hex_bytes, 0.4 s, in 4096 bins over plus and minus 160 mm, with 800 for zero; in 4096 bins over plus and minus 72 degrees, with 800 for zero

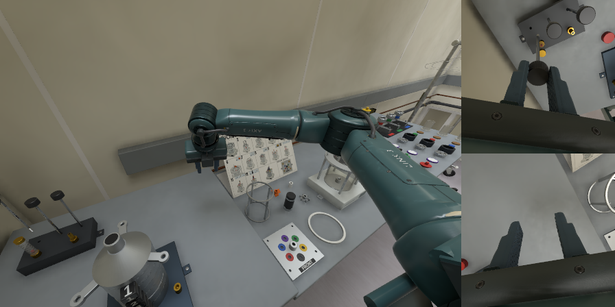R -74 350 433, -7 94 34, 98 1 18, 42. L -583 282 293, 1 100 -2, 99 -1 -16, 24. Base. Camera 572, 0 56 83, 100 0 0

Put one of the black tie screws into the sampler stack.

8048008028008008009D982DBBA51F80A808776DF8800800800
